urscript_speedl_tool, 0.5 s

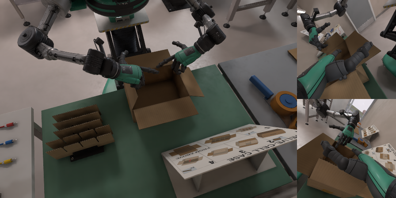R -64 630 463, 4 99 12, 98 -7 19, 38, tips 115 41 50, 26 144 97, 5 45 116, -11 46 115, -21 38 54. L 123 695 584, -17 98 -6, 93 18 32, 37, tips 115 -41 51, 27 -143 97, 5 -42 115, -12 -46 114, -17 -40 55. Base. Camera 812, -1 85 52, 100 1 0

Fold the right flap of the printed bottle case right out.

speedl(in_tool([-0.005, -0.146, 0.021, -0.45, -0.09, 0.27]), a=5) # right
rq_move(154) # right
set_thumb([0.000, 0.000, 0.000]) # right
set_index([0.000, 0.000, 0.000]) # right
set_middle([0.000, 0.000, 0.000]) # right
set_ring([0.000, 0.000, 0.000]) # right
set_little([0.000, 0.000, 0.000]) # right
speedl(in_tool([0.000, 0.000, 0.000, 0.00, 0.00, 0.00]), a=5) # left
rq_move(142) # left
set_thumb([0.000, 0.000, 0.000]) # left
set_index([0.000, 0.000, 0.000]) # left
set_middle([-0.004, -0.020, 0.007]) # left
set_ring([0.002, 0.001, 0.001]) # left
set_little([0.000, 0.000, 0.000]) # left
set_base([0.000, 0.000, 0.000])
